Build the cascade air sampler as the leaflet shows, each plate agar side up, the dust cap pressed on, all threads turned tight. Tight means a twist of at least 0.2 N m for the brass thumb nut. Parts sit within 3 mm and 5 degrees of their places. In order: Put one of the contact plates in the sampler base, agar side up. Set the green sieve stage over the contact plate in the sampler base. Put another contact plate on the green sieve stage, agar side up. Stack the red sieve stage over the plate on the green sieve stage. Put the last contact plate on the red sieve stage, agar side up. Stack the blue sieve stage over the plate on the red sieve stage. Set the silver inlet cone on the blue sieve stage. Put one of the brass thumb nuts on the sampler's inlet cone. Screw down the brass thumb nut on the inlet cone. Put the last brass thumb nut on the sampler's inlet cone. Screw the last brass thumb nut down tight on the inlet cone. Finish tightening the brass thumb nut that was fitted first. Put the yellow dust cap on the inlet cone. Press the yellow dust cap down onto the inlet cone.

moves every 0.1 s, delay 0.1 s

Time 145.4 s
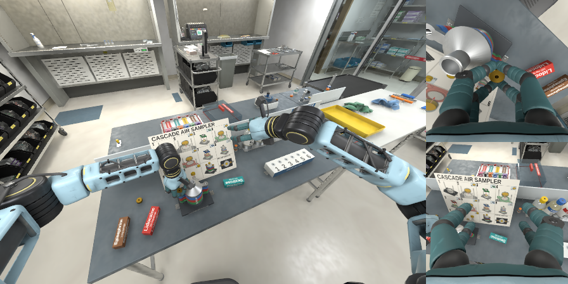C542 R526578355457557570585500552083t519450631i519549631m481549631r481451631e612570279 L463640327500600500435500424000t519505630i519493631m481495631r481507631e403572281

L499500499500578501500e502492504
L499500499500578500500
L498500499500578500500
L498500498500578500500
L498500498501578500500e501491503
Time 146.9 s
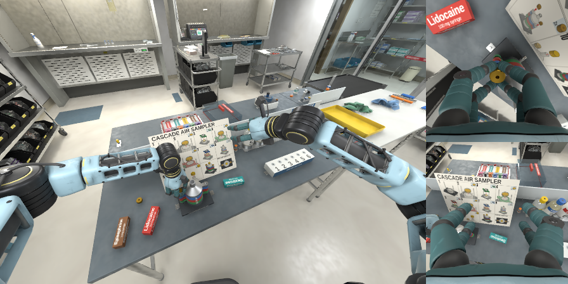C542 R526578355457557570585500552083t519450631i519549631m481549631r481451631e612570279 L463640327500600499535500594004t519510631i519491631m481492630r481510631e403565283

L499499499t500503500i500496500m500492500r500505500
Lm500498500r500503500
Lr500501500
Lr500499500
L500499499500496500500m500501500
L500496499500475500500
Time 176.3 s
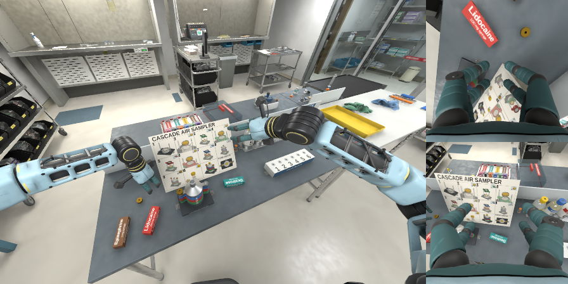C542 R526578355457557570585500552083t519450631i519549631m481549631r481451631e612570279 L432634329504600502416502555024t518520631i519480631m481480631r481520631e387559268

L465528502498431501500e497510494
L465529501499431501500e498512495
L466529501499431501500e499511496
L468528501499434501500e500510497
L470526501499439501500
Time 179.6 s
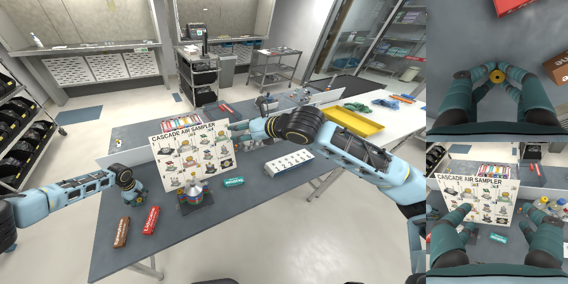C542 R526578355457557570585500552083t519450631i519549631m481549631r481451631e612570279 L410669330501600500460500408002t518508631i519491632m481490632r481511631e390574268

Lr500494500
Lt500497498i500505497m500506497r500495498
Lt500494496i500510494m500510494r500491495
Lt500491495i500514492m500514492r500488493
Lt500490495i500515493m500514493r500487493
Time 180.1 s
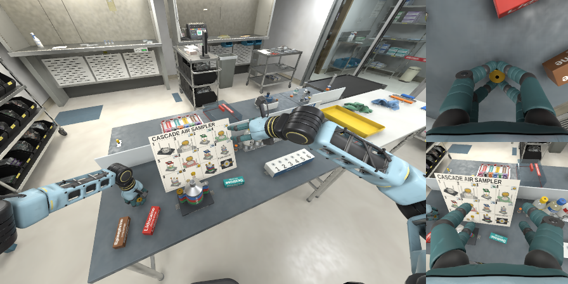C542 R526578355457557570585500552083t519450631i519549631m481549631r481451631e612570279 L410669330501600500460500408000t519506631i519493631m481494631r481507631e390574268

L501493499t500490496
L501482499500499500500r500488495e496489500
L506467499500494500500
L515454498500486500500
L526444498500477500500
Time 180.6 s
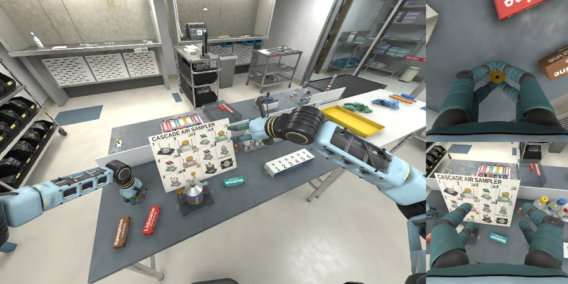C542 R526578355457557570585500552083t519450631i519549631m481549631r481451631e612570279 L411663330501600500463500407000t519505631i519494631m481495630r481507630e389571267

L535437498500469500500
L540434497500464500500
L542433497500461500500e501477507
L546436497499460500500
L553441497499458500500
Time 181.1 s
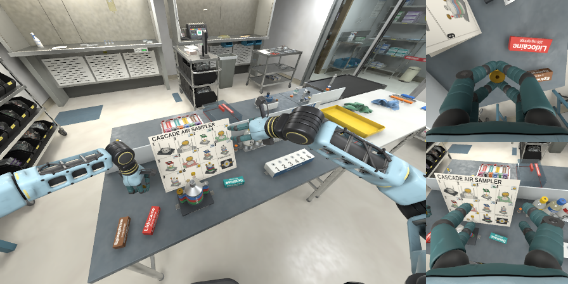C542 R526578355457557570585500552083t519450631i519549631m481549631r481451631e612570279 L425637330500600501507501400000t519505631i519493631m481495630r481507631e386562266

L561452497499457500500
L569465497500457500500
L574478496500458500500e534495534
L578488496500459499500e543498537
L579495496500460499500e548501536
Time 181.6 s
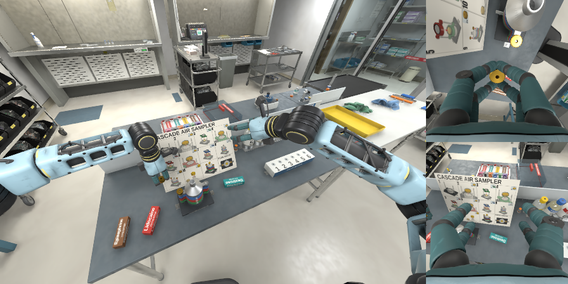C542 R526577355457557570585500552083t519450631i519549631m481549631r481451631e612570279 L451621329499600500562501422000t519505631i519493631m481495630r481507631e394556276

L579498496500461499500e553503534
L579502495501460499500e556505530
L578506496501459499500e559506526
L568516496501459499500
L550531497501460499500
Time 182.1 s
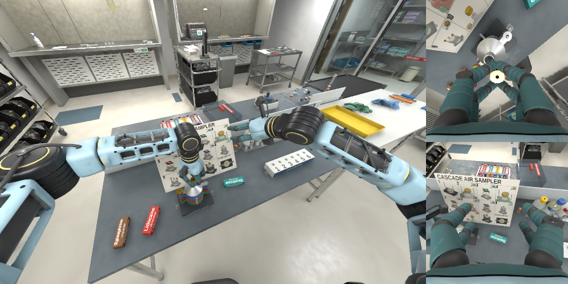C542 R526578355457557570585500552083t519450631i519549631m481549631r481451631e612570279 L483621329499600500595501468000t519505631i519493631m481495630r481507631e415557290

L529538497501465500500
L512538498501474499500
L503528499501483499500
L499516499
hold
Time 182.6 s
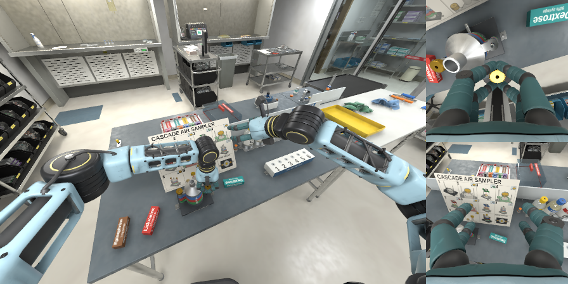C542 R526577355457557570585500552083t519450631i519549631m481549631r481451631e612570279 L494634328499600500600501508000t519505631i519493631m481495630r481507631e427564293

Lt500492496i500513494m500510495r500490495
hold
hold
hold
hold
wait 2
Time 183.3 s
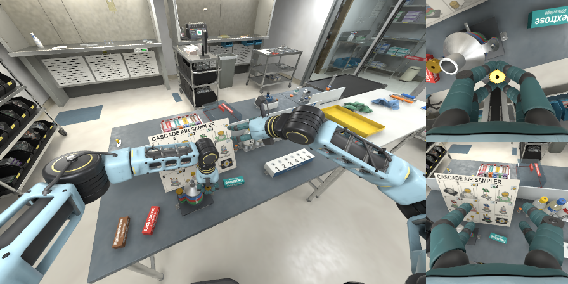C542 R526577355457557570585500552083t519450631i519549631m481549631r481451631e612570279 L494635328500600500600500509000t519505631i519493631m481495630r481507630e427565293

L498499499
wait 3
L496500508500497500500
L493501518500495500500
L491502526500493500500
L491503528500492500500
L493504521t499491496i500514494m500512495r500488495
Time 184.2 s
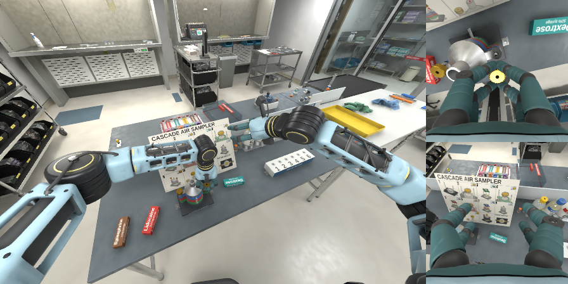C542 R526577355457557570585500552083t519450631i519549631m481549631r481451631e612570279 L492636333500600500599500514000t519505631i519493631m481495630r481507630e428566293

L495506512i500515493m500512494r500488494
L497506504
L498505500501499499500t500492496i500513494m500511495r500490495
L499503499
hold
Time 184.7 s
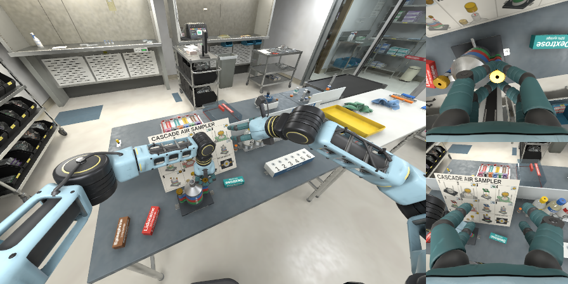C542 R526577355457557570585500552083t519450631i519549631m481549631r481451631e612570279 L490638339500600500598500519000t519505631i519494631m481495631r481507630e431567293

hold
Lt499493497i500511495m500509496r500492496
hold
hold
L499500499500500501500t500493497
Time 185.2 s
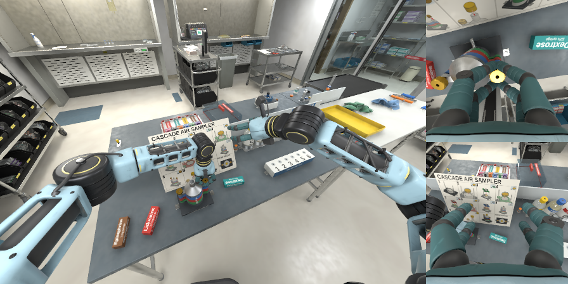C542 R526577355457557570585500552083t519450631i519549631m481549631r481451631e612570279 L490639339500600500598500519000t519505631i519493631m481495631r481507630e430568293

L499501499
L499502499
L499503499500505500500
L499502499500525500500e503497501
L498501499500549500500m500506497
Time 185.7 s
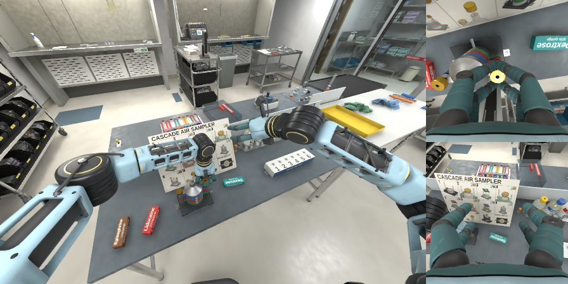C542 R526577355457557570585500552083t519450631i519549631m481549631r481451631e612570279 L490639339499600500598501519000t519505631i519494631m481497630r481506630e431568293

L498499499500568500500m500506497r500493497
L499499499499576500500t499492496i500513494m500507496r500491496
L499499499499579500500t499491496i500514494m500509496r500490496e503498501
L499499499499579500500i500515493m500509495r500489495
L499499498500579500500e503495502
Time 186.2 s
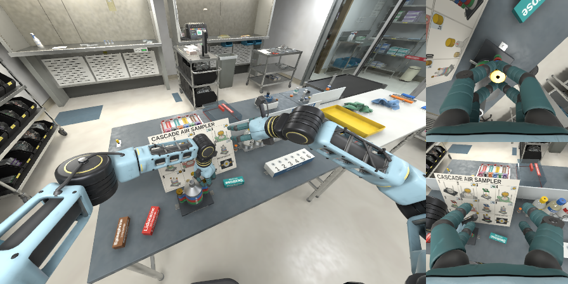C542 R526578355457557570585500552083t519450631i519549631m481549631r481451631e612570279 L490640339499600500578500438000t519505631i519493631m481498630r481506630e431567293

L498500498500579500500
L498500498500579500500
L498499498499579500500i500512494
L497499498499579500500e502497501
L497499498500579500500
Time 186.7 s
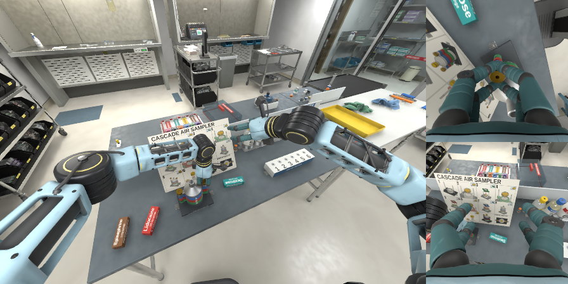C542 R526578355457557570585500552083t519450631i519549631m481549631r481451631e611570279 L490640339500600500478500402000t519502630i519496631m481498629r481505630e431566293

L497499499500579500500
L497499499500579501500
L497499499500579501500e504498501
L498499499500579501500
L498499499500579500500m500510495
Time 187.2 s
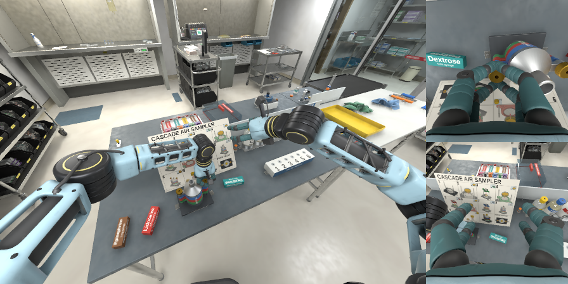C542 R526577355457557570585500552083t519450631i519549631m481549631r481451631e611570279 L490640339500600500403500477000t519502630i519494631m481498630r481504630e431565294

L498499499500579500500e502498501
L497499499500579500500
L497499499500579501500
L497499499500579501500e503498501
L497499498500579501500
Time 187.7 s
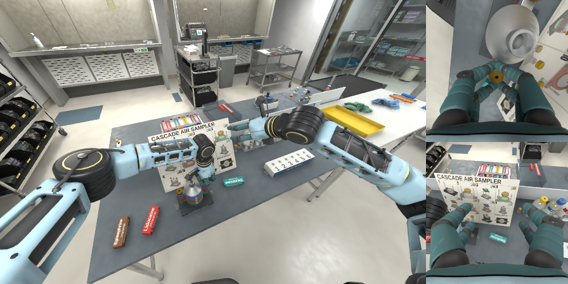C542 R526578355457557570585500552083t519450631i519549631m481549631r481451631e611570279 L490640339500600500437500578000t519501630i519494631m481498630r481504629e431564294

L497499498500579500500
L497499499500575500500
L497499499500554500500t500499498i500508495m500504497r500495497e501499500
L497498499500530500500t500507500i500498498m500494500r500503500
Lt499512501i500491500m500488502r500509501
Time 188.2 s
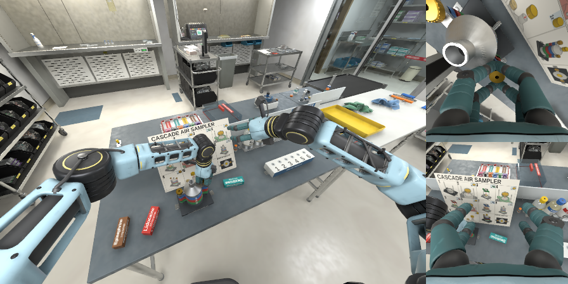C542 R526578355457557570585500552083t519450631i519549631m481549631r481451631e611570279 L490640339500600500537500593000t519502630i519495631m481499629r481505630e431564294

Lt499512502i500489501m500486502r500510502
Lt499511502i500489502m500486503r500510502
Lt500505501i500495501m500490501r500507501
Lt500501500m500497500
Lm500501500r500500499
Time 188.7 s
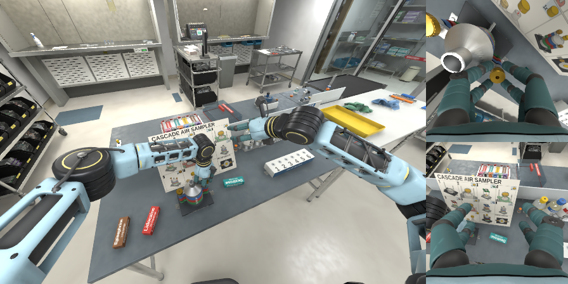C542 R526578355457557570585500552083t519450631i519549631m481549631r481451631e612570279 L490640339500600500546500589014t518516631i519487631m481484631r481515631e432564294

Lt500498500m500503500r500498500
L499499499500496500500
L499496499500475501500i500497500
L500493499500451501500r500499500
L500492499501432502500e505496501
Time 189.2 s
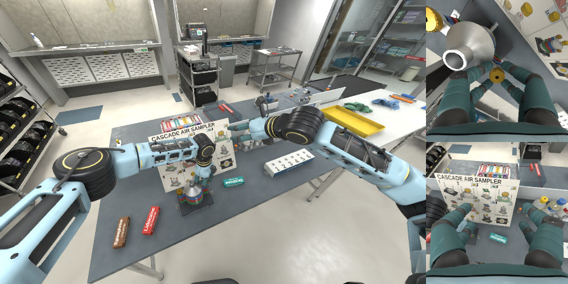C542 R526578355457557570585500552083t519450631i519549631m481549631r481451631e612570279 L490639339499600500533501594013t518514631i519486631m481485631r481515631e432564294

L500493499501424502500i500500501e505496501
L500495499501422502500i500501500e504497500
L499497498501421502500e504500500
L499499499502421502500
L499499499502421503500
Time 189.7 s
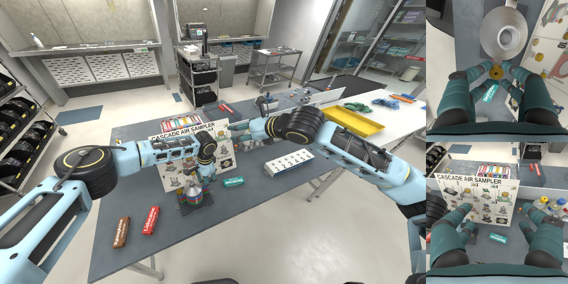C542 R526578355457557570585500552083t519450631i519549631m481549631r481451631e612570279 L490637339497600499433499575014t518514631i519485631m481485631r481515631e433563294

L499500499503421503500e507501501
L500499498503421503500
L499499499504421503500
L499499499504421503500e505501500
L499500499505422503500
